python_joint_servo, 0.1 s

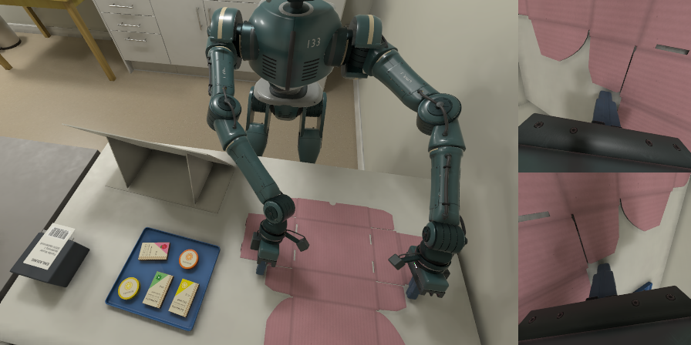R joints 84 -8 -109 34 -111 60 -37, 689 -17 16, 53 -15 -84, 85 7 52, 0. L joints 90 33 -121 42 107 -46 97, 693 389 15, 43 5 -90, -91 3 -42, 0. Torso joints 328. Base. Camera 837 9 738, -54 -9 -83, -14 99 -1
right.servo_j([1.463, -0.148, -1.905, 0.594, -1.929, 1.052, -0.638])
right.gripper.move(0.000)
left.servo_j([1.578, 0.578, -2.106, 0.732, 1.875, -0.799, 1.690])
left.gripper.move(0.000)
torso.move(0.328)
base.move(0.000, 0.000, 0.000)

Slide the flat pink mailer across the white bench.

right.servo_j([1.483, -0.114, -1.918, 0.709, -1.948, 1.076, -0.560])
left.servo_j([1.604, 0.619, -2.133, 0.827, 1.838, -0.779, 1.751])
